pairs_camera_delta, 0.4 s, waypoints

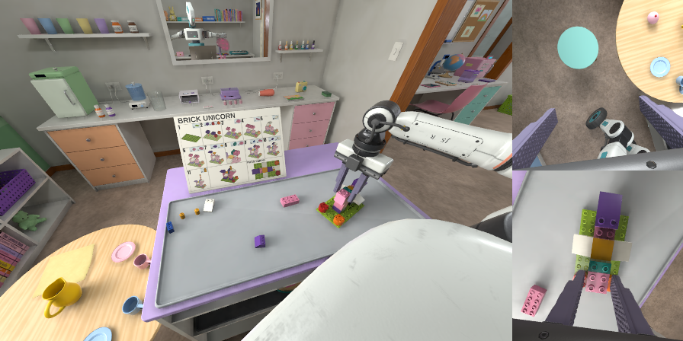R 288 73 568, 0 76 65, 59 52 -62, 41. L -510 422 44, 0 76 65, -7 -65 76, 128. Base. Head -37 40. Camera 531, 0 -76 -65

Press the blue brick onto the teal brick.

R: position x=-14 y=-25 z=-23 grip=+5 | L: position x=+0 y=+0 z=+0 | base forward=+0 left=+0 turn_left=+0.0 | head pan=+0.1 tilt=+0.0
